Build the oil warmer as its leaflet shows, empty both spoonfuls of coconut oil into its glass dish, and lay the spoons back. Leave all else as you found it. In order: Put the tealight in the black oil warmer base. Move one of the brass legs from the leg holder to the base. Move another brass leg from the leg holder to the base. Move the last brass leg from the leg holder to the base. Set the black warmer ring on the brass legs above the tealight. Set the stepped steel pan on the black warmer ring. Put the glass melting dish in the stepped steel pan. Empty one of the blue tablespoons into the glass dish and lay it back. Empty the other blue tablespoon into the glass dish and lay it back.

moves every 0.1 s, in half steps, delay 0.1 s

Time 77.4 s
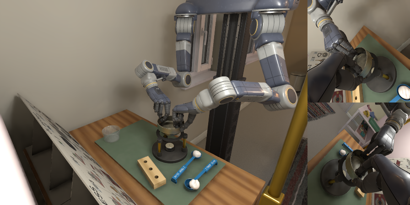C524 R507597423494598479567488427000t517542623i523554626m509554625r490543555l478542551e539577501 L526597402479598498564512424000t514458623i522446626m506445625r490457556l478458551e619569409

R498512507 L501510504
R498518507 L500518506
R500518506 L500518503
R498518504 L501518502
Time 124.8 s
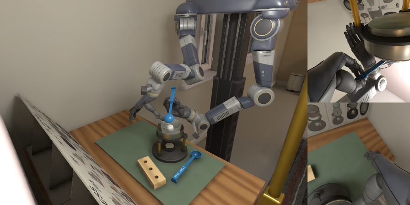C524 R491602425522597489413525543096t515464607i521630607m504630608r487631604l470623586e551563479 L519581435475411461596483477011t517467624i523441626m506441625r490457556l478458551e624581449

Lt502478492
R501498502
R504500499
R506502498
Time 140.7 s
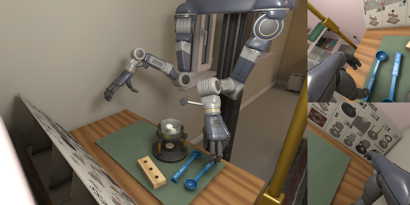C524 R459589465500600500424500435096t515463606i521630607m504630608r487631604l469624585e539578504 L549609381498600502492498600059t515491625i524416625m506416625r490460566l479461559e597578464

L500478500499538498500
L501480502497536500500
L501480502498534501500
L503484500500528500500
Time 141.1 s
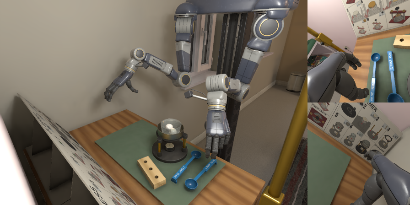C524 R459589465500600500424500435096t515463606i521630607m504630608r487631604l469624585e539578504 L548604381499600502520499598059t515491625i524416625m506416625r490460566l479461559e603580461

L500490500500520500500
L500494500498512501500
L501496502
L503498503500502500500
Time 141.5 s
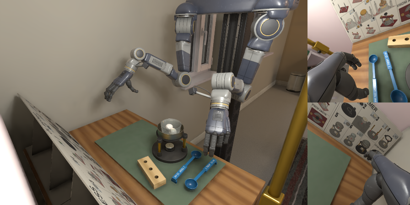C524 R459589465500600500424500435096t515463606i521630607m504630608r487631604l469624585e539578504 L548602381499600501533499594059t515491625i524416625m506416625r490460566l479461559e605580460

hold
L501500502
hold
hold
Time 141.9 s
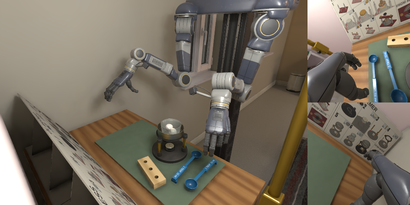C524 R459589465500600500424500435096t515463606i521630607m504630608r487631604l469624585e539578504 L548602381499600501534499594059t515491625i524416625m506416625r490460566l479461559e605580460

hold
hold
hold
hold
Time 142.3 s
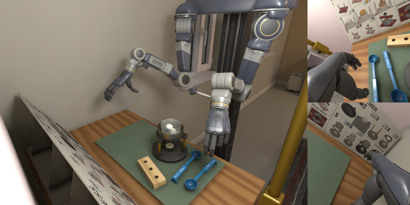C524 R459589465500600500424500435096t515463606i521630607m504630608r487631604l469624585e539578504 L548602381499600501534499594059t515491625i524416625m506416625r490460566l479461559e605580460

done
